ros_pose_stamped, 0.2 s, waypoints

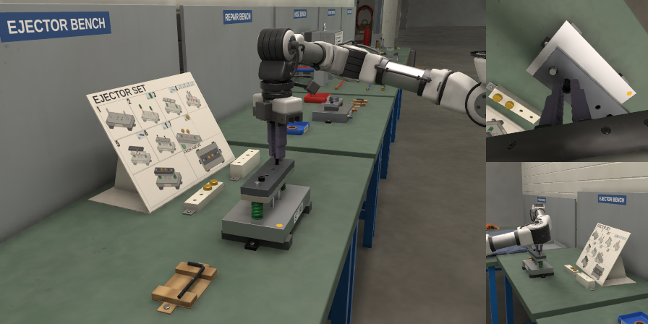R 610 343 147, -1 0 -100, -93 36 1, 12. Base. Camera 158 1130 435, 54 -78 -32, -83 -56 -2
pose: {position: {x: 0.6103, y: 0.3429, z: 0.1471}, orientation: {x: 0.564, y: -0.826, z: -0.001, w: 0.005}}
gripper: {position: 0.0118}
base: {forward: 0.0000, left: 0.0000, turn_left: 0.000}

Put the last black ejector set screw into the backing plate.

pose: {position: {x: 0.6103, y: 0.3429, z: 0.1421}, orientation: {x: 0.564, y: -0.826, z: -0.001, w: 0.005}}
gripper: {position: 0.0000}
base: {forward: 0.0000, left: 0.0002, turn_left: 0.000}
